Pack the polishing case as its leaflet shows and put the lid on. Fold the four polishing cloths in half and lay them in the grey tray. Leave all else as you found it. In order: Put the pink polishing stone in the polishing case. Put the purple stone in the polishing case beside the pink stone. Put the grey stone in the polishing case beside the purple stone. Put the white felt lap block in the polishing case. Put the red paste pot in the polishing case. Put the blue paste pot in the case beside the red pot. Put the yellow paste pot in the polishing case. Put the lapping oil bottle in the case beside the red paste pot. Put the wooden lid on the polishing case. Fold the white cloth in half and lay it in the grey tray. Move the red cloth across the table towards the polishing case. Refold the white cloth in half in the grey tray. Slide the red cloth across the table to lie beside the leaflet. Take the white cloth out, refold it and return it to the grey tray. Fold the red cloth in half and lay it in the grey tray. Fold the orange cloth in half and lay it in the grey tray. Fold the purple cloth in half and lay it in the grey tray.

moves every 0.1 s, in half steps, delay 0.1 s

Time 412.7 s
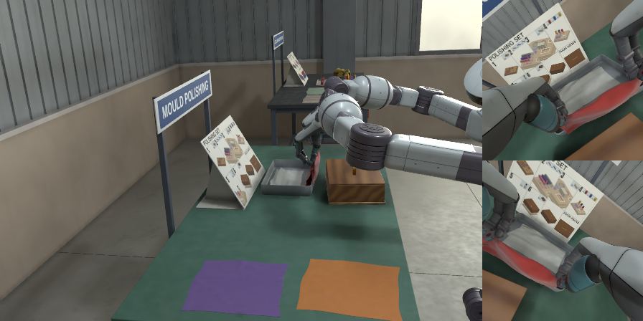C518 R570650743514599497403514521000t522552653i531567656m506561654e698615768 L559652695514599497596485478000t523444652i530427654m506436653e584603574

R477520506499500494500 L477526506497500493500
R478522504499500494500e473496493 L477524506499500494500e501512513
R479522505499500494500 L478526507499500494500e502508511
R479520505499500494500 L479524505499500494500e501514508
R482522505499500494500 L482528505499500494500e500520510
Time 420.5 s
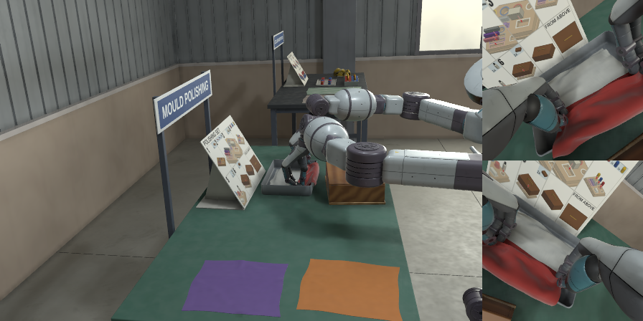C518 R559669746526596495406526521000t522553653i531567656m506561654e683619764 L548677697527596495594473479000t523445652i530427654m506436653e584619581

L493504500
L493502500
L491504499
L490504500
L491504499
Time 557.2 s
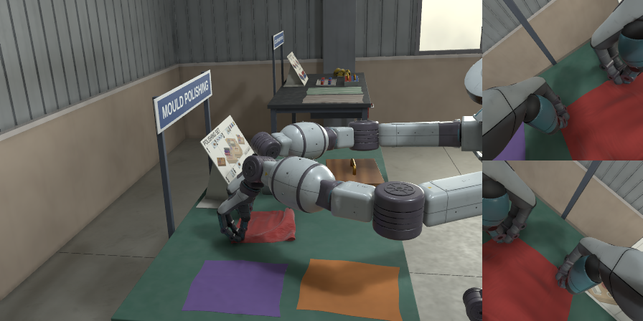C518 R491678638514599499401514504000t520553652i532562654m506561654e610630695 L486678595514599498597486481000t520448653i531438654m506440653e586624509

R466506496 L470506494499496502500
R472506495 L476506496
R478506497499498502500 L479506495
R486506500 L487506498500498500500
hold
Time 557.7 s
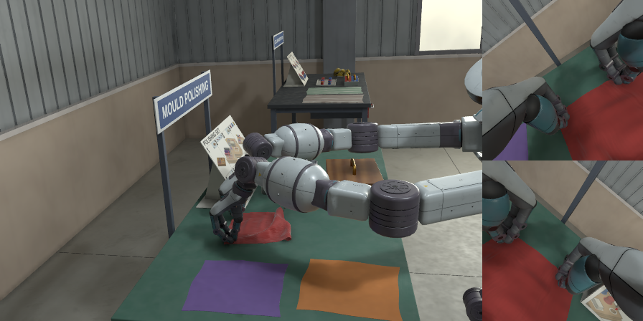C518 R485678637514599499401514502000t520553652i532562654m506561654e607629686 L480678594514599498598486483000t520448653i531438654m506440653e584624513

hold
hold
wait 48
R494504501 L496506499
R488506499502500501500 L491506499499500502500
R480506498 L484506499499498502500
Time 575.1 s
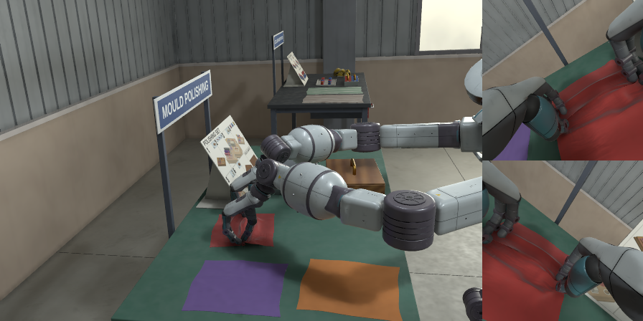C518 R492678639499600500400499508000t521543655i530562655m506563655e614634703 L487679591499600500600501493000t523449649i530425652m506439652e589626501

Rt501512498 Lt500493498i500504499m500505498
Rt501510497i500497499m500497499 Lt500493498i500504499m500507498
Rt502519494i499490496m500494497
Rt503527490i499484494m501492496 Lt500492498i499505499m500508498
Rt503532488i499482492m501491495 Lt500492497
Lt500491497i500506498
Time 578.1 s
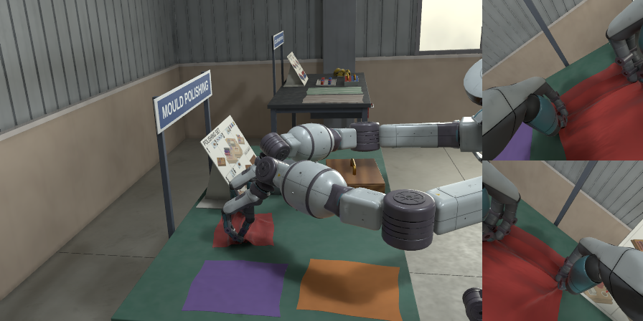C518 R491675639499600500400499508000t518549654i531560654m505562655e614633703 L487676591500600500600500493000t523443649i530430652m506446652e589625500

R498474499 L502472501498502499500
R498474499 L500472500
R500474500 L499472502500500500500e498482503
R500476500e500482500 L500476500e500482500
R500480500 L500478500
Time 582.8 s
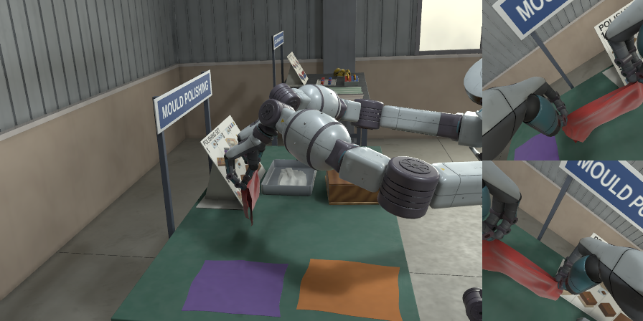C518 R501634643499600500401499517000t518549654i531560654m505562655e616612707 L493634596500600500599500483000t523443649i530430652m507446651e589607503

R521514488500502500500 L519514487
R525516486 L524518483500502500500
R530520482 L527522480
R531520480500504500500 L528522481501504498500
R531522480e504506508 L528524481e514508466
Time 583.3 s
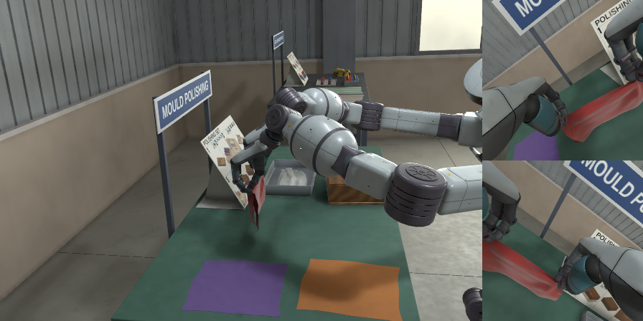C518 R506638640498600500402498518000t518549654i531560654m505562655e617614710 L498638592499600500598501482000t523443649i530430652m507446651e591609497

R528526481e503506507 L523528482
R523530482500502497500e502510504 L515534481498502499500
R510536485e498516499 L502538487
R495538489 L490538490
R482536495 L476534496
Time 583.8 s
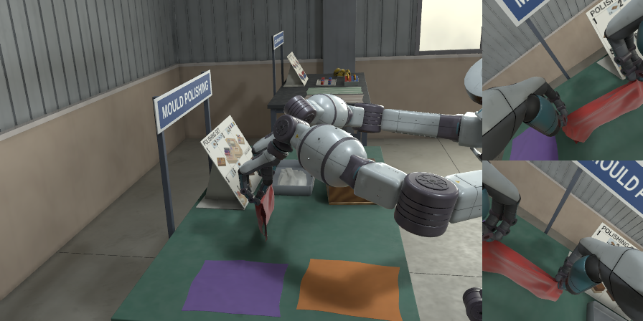C518 R512644635499600500402499520000t518549654i531560654m505562655e618617711 L502645588500600500598500480000t523443649i530430652m507446651e594612490

R471530497 L470526501
R466524500 L464522502
R463522504 L463520504
R462518505 L462518502
R461518504 L462518505e490502522
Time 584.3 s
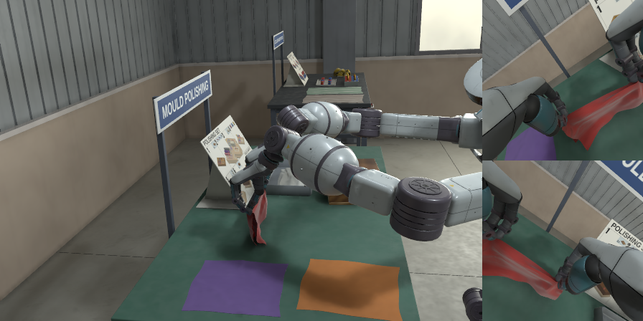C518 R505652635500600500402500521000t518549654i531560654m505562655e615621707 L495652587500600499598499479000t523443649i530430652m507446651e592616494

R462520502 L462520505
R462520505 L464520506
R464522506e493502483 L465522508
R464522506 L465522505
R464522506 L465522505
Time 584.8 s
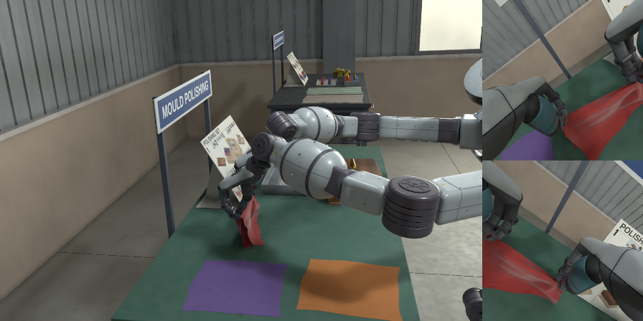C518 R496657636500600500402500520000t518549654i531560654m505562655e613622701 L486657589500600499598499479000t523443649i530430652m507446651e589618500

R465524505 L465522505
R464524506 L464524506
R464524506 L465526508i499508497
R465524505 L467526506
R472522505 L474520506t498509504i500497502m499493503e492502521
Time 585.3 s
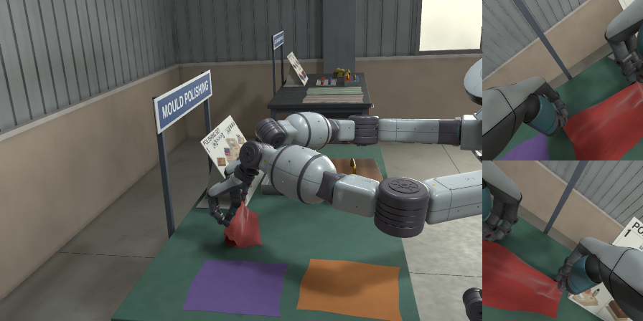C518 R487662638500600500402500520000t518549654i531560654m505562655e610624694 L477663590501600499598499479000t523443649i530429653m507446651e586621507

L486510502t498507504i500499502m499489503
Lm499490503
Lt498502502i500504500
R501500498500500500500 L502500501500500500500i500505500
L500502500i500505500
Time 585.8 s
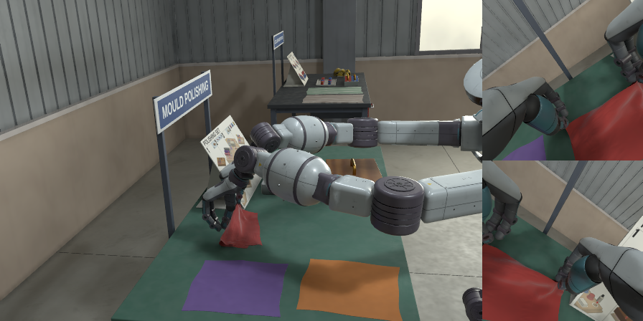C518 R483665638499600500402499521000t518549654i531560654m505562655e609626692 L473665591500600500598500480000t522449653i530429655m506436654e585621510

Lt500503500i500502500m500496500
R496504502 Lt500507500i500497500m500493500
R493506503 L500498500t500510500i500493500m500490500
R490510503 L500496500t500511500i500490500m500489500
R485514504 Lt500511500i500489500m500489500
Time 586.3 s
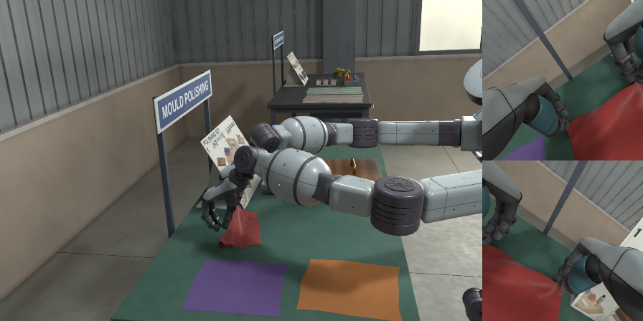C518 R482666638500600500402499520000t518549654i531560654m505562655e608626691 L473666591500600499598500480006t521455653i530429655m506429654e585621510

R482518505 L500498500t500511500i500489500m500489500
R481520503 L500498500t500511500i500489500m500489500
R481520503 L500496500t500510500i500490500m500491500
R482518505 L500496500
R481518506 L500496500
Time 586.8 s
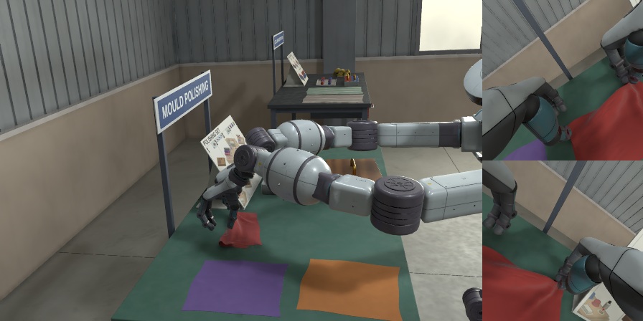C518 R478670639500600500402500520000t518549654i531560654m505562655e607628687 L473665591500600499598500480040t521472653i530412655m506411654e585621510

R483516503
R486514502 L500498500
R489508502
R493504503 L500498500
hold
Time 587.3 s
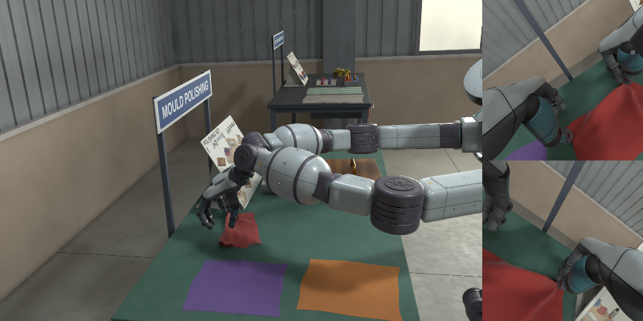C518 R474674640500600500402500520000t518549654i531560654m505562655e606629682 L473664591500600499598500480046t521475653i530409655m506409654e585620510

hold
hold
Rt506523491i498488495m502493496
Rt504506496i499504500m501506498
Rt503484500i499522501m500521500
Rt503476501i501528501m500525500
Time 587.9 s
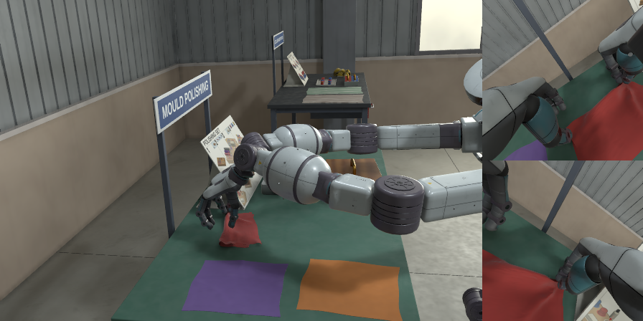C518 R474674640499600500402499520000t519551653i530561654m506565655e606629682 L473664591500600499598500480046t521475653i530409655m506409654e585620510

Rt501474501i500522500m500520500
Rt500486500i500513500m500510500
Rt500495500m500504500
Ri500503500
hold
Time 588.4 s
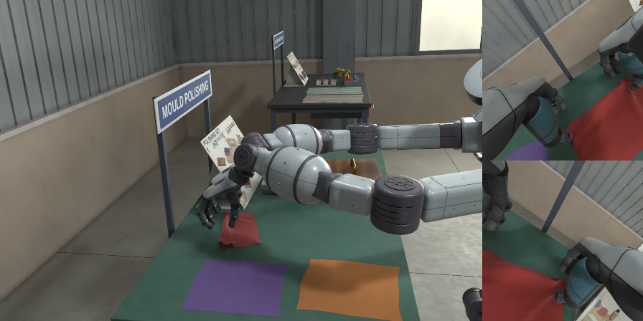C518 R474674640499600500402499520046t521525653i530591655m506591655e606629682 L473664591500600499598500480046t521475653i530409655m506409654e585620510

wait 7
R503490500 L503492502
R503478500 L508482506
R509460501 L517468507502502501500
R517450500 L528462509
R533442501500502500500e512474538 L542458510500502503500
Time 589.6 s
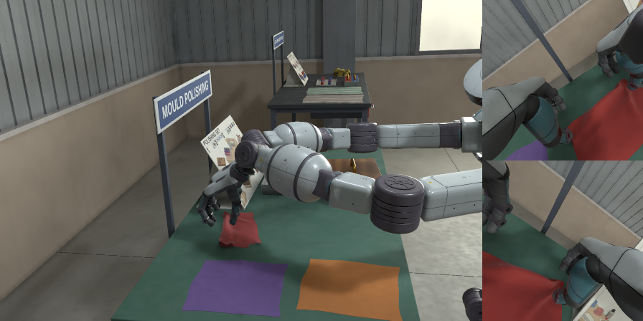C518 R475670640499600500402499520046t521525654i530591655m506591655e606628683 L475661592500600500598500479046t521475653i530409655m506409654e585619509

R547440503e518474551 L557460513
R566444507500502500500e526474572 L569462517
R580450507 L574468527
R588460513 L569474544e505478493
R587462519 L560482561
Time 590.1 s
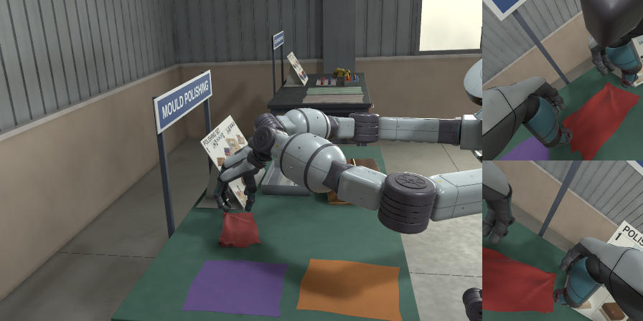C518 R488656641498600501402498522046t521525654i530591655m506592655e611622698 L489652596498600500598502478046t521475653i530409655m506409654e588616502

R582470536 L546492574
R575480553 L539504581
R561486567 L529510581e480492557
R550486574 L526516582e477488567
R543490581e555504578 L526516582e476488576
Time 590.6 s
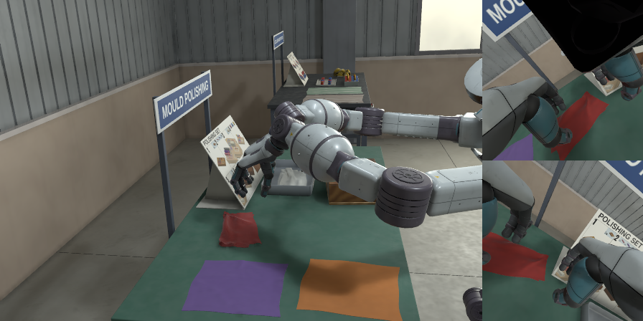C518 R507651652501600500403501524046t521525654i530591655m506592655e621621717 L501648614496600503597505475046t521475653i530409655m506409654e587614507

R541496587e559504576 L528510586e477490579
R536502591e560506571 L530500587e482488578
R536506591e561510567 L531502585e483488576
R536508591e561510562 L529502584e486488573
R536506591e562508561 L529502584e489492575
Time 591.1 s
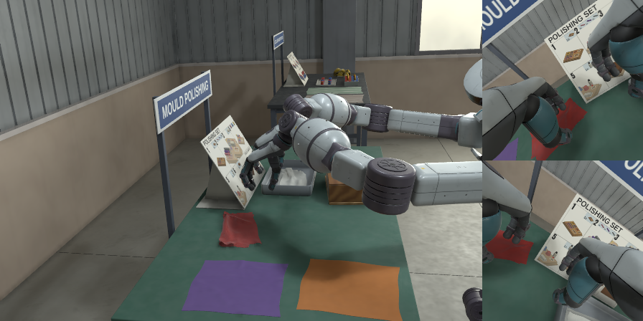C518 R516650674501600498403501522046t521525654i530591655m506592655e634623733 L509651634496600501597504477046t521475653i530409655m506409654e582612522

R535506593e563508556 L529500584e490492574
R536506591e563508554 L529500584e492496578
R536506591e563508549 L529500584e493492576
R535504590e563506546 L532502583e495494580
R533506592e562506544 L532504583e499494578
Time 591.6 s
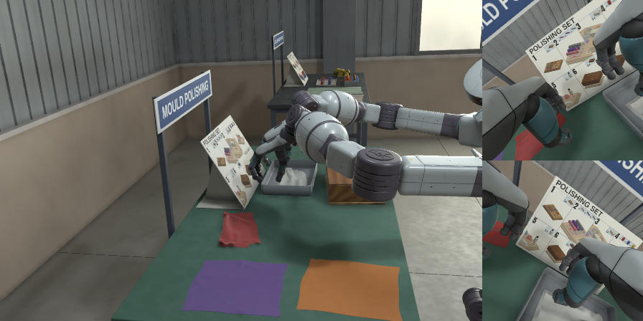C518 R525651697500600499402501522046t521525654i530591655m506592655e649624747 L516651655497600500597503477046t521475653i530409655m506409654e580611539

R532508593e560506540 L532508583e501498579
R532510593e560506537 L528514583e504500578
R532514593e558506533 L528518583e505506577
R529520591e555508529 L526524582e506508575
R527526590e552510527 L526526582e510512573
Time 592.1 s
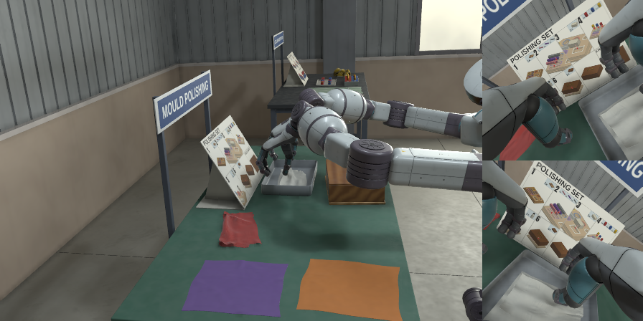C518 R533653720499600500402499522046t521525654i530591655m506592655e664626756 L524653676499600500598501478046t521475653i530409655m506409654e580610558

R525528586e548510522 L522526577e510510570
R523526579e543508518 L521524571e511510564
R520522565 L518520559e511508557
R517518553 L514516549e511506547
R513514541 L511512537
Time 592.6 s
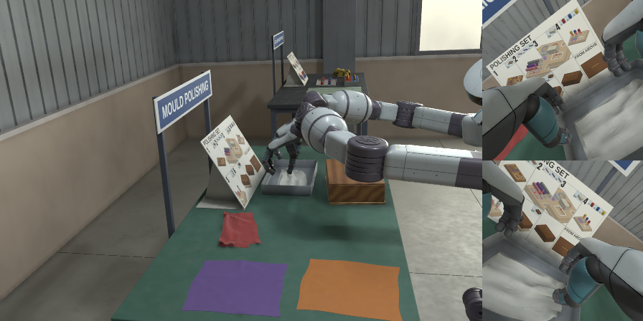C518 R539659740499600500402499522046t521525654i530591655m506592655e676628762 L529660694499600500598501478046t521475653i530409655m506409654e583613576

R508510530 L509510526
R504506515 L504506512
R500502503
hold
hold
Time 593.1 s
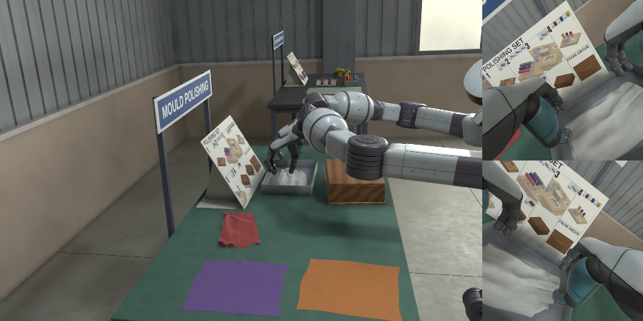C518 R541662747499600500402499522046t521525654i530591655m506592655e679629763 L531662700499600500598501478046t521475653i530409655m506409654e585614582

R500500500
R500502500t500505500i500496500m500496500 L500504503t500496500i500503500m500503500
R498506499t500504499i500497499m500498499 L499508502t500495500i500505500m500504500
R497512498t500502500i500498500m500499500 L499512502t500497500i500501500m500500501
R497514498t500502500i500498500m500497500 L497512500t501491499i500505499m500502500
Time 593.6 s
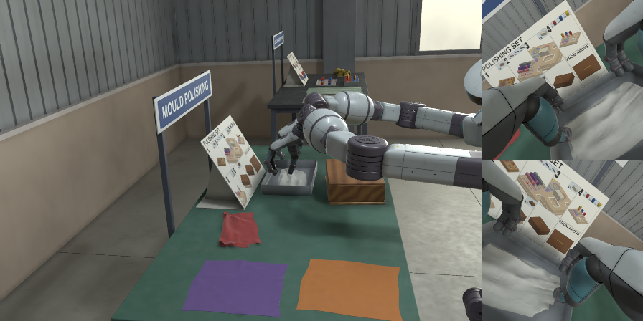C518 R541662747499600500402499522040t522529653i530588654m506589654e679629763 L531662700499600500598501478039t521471653i530412655m506412654e585614582

R497514498t500508498i500495499m500497499 L498512503t500499500i500502500m500502500
R497512498t500501500i500499500m500499500 L498512503501500498500t500494499i500505499m500503499
R497512498t500502500i500498500m500499500 L499512502t500503500i500499500m500501500
R496512499t500497501i500501501 L497512500
R497512498 L497512500i500498501
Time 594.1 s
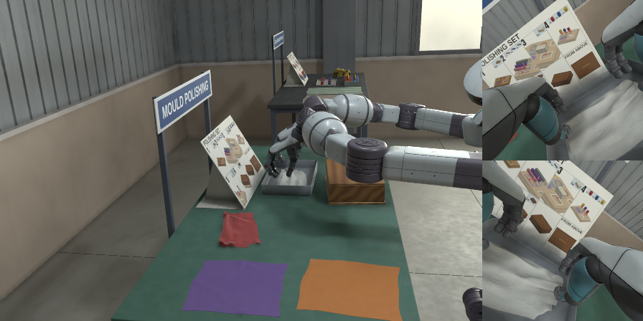C518 R540666746499600500402499522034t522532653i530585654m506587654e678630763 L530666701500600500598500478033t522468653i530415654m506414654e585616582

R498510499t500498500i500501500 L499512502
R498510499 L499512502
R497512500 L499512502
R497514498 L497512500
R498514499 L497512500
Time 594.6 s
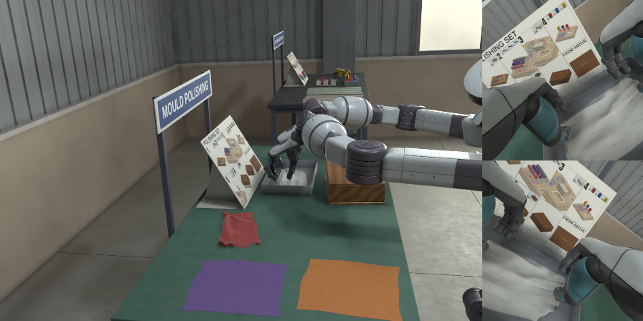C518 R540668746499600500402499522036t521530653i530586655m506586654e678631762 L530669701500600500598500478036t522470653i530414655m506414654e585618583

R498512499498500499500 L497512500
R498512499 L499512502
R498512499 L499512502
R498512499 L500512500
R500512500 L500512500
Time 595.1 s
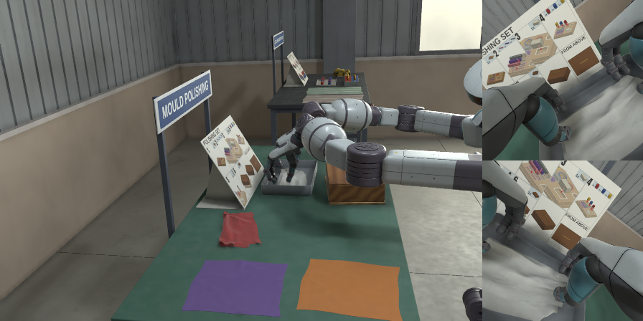C518 R539672745499600500402500522036t521530653i530586655m506586654e678633762 L529672701500600500598500478036t522470653i530414655m506414654e585620583

R500512500 L500512500
R500512500 L500514500
R500512500 L500514500e499500504
R498512499 L500512500
R500510500 L499506502
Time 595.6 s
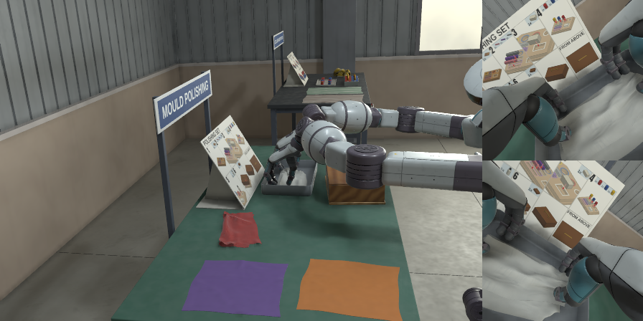C518 R539675745500600500402500522036t521530653i530586655m506586654e678634762 L529675701500600500598500478036t522470653i530414655m506414654e585621583

hold
L500502500
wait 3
R500502500 L500502500
R500504500 L500506500
R500506500 L500508500
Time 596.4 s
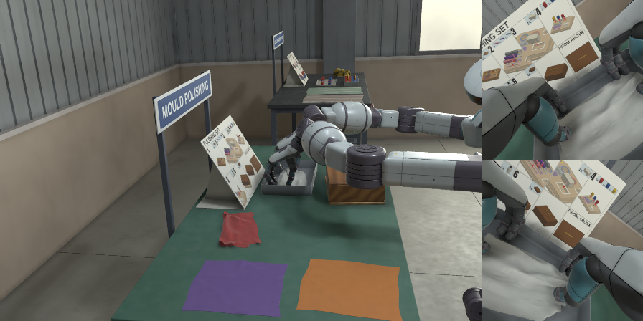C518 R539676745499600500402499522036t521530653i530586655m506586654e678634762 L530676701500600500598501478036t522470653i530414655m506414654e585621583

R500506500 L500506500
R500506500 L500506500
R500506500 L500506500
R499506502 L500506500
R499506502 L500506500
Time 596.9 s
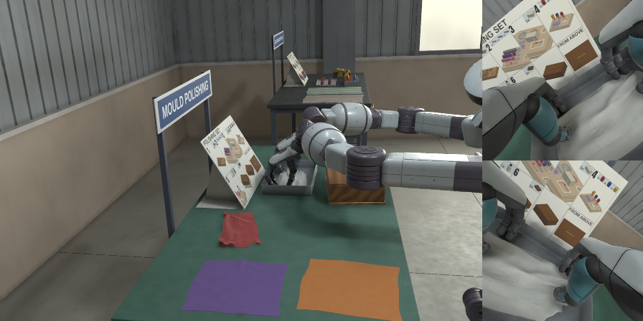C518 R539677745499600500402499522036t521530653i530586655m506586654e678635762 L530677701500600500598500478036t522470653i530414655m506414654e585623583

R500508500
Rm500501501 L500506500498500499500t500501501
hold
hold
Lt499501500
